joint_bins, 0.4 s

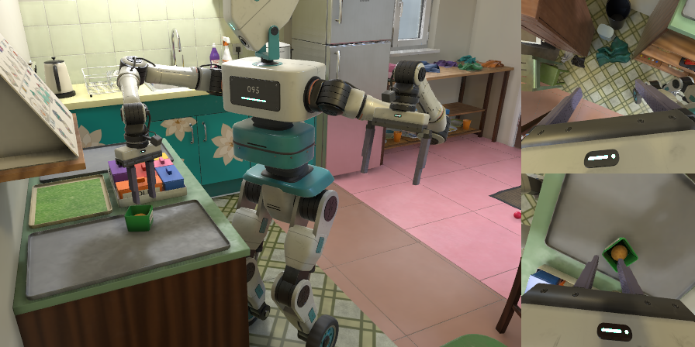R joints 106 29 -114 88 -76 75 -28, 509 -152 93, 1 0 -100, 99 -13 1, 45. L joints 126 121 -84 128 -83 116 -172, 224 500 221, 26 0 -97, 0 -100 0, 128. Torso joints 332. Base. Camera 1271 870 675, -74 -56 -39, -60 80 -2

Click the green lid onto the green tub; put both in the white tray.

133 139 127 151 124 127 140 90 128 128 128 128 128 128 128 255 128 128 128 128
